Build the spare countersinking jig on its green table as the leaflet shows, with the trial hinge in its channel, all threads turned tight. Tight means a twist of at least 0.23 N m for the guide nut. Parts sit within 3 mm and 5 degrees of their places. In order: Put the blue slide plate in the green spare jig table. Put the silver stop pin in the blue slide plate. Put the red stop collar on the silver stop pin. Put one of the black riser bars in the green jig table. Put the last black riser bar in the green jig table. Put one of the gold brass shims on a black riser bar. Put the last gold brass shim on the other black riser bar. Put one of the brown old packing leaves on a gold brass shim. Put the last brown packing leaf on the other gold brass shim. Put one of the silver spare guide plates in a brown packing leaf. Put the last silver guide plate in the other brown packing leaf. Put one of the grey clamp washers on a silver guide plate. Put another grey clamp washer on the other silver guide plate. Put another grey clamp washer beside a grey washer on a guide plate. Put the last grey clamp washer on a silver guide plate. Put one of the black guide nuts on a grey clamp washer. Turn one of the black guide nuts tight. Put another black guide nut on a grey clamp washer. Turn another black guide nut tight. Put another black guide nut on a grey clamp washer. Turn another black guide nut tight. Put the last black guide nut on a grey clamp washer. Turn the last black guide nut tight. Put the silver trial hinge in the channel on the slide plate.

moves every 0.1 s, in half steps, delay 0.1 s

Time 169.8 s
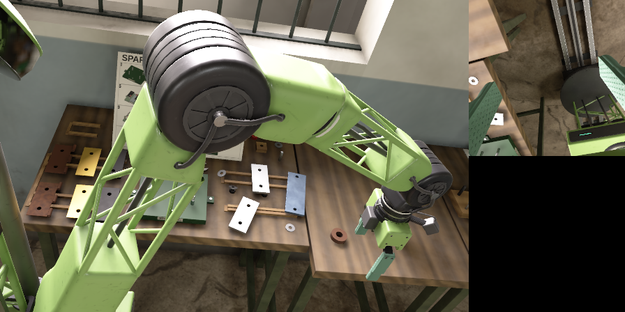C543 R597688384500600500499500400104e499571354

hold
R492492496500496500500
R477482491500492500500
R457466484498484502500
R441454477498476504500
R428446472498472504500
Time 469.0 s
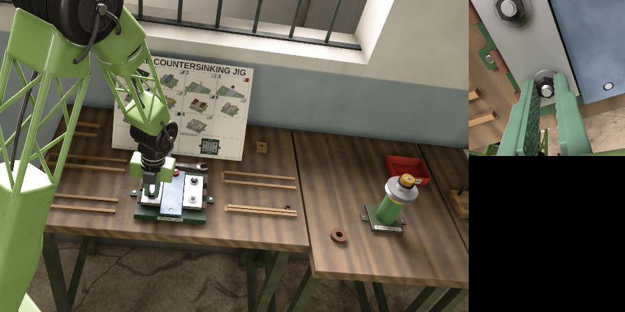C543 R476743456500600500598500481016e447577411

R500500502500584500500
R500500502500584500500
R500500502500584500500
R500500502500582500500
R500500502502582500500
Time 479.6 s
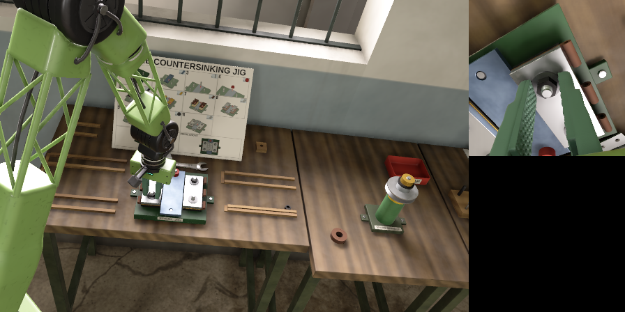C543 R476743456500600500402500519024e447578411

R500500500500418500500
R500500500500436500500
R500500500500468500500
hold
hold
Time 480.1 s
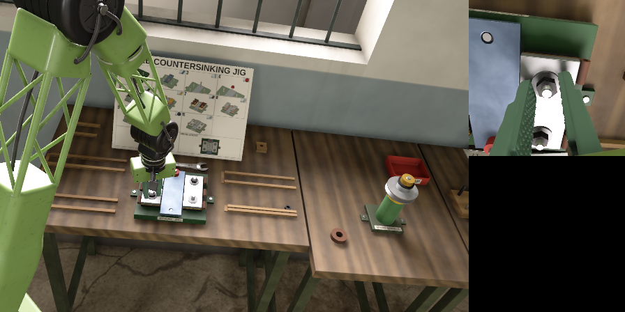C543 R476743456500600500407500463024e447578411

R500500500500500500476
hold
hold
hold
hold
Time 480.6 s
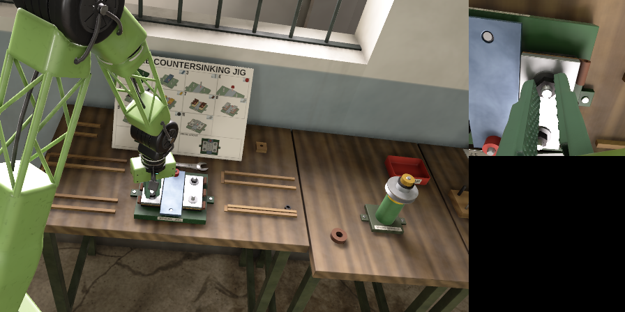C543 R476743456500600500407500462016e447578411

hold
R500500500500496500500
R500500500500472500500
R500500500500444500500
R500500500500428500500
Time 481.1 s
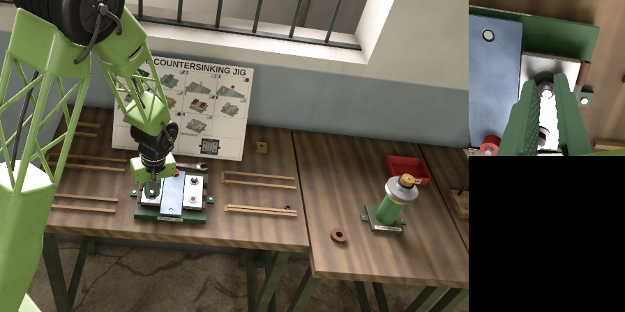C543 R476743456500600500410500456016e447578411

R500500500500426500500
R500500500500428500500
R500500500500430500500
R500500500500430500500
R500500500500434500500
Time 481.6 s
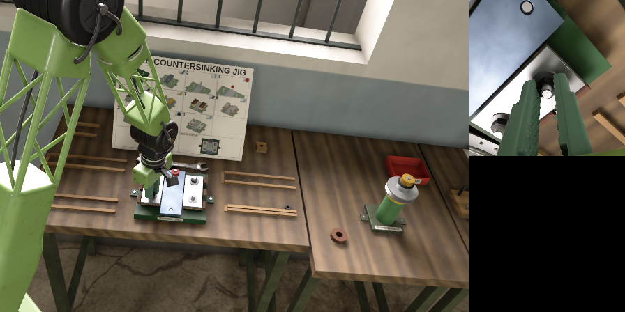C543 R476743456500600500456500410016e447578411

R500500500500458500500
hold
R500500500500498500500
hold
R500500500500500500517
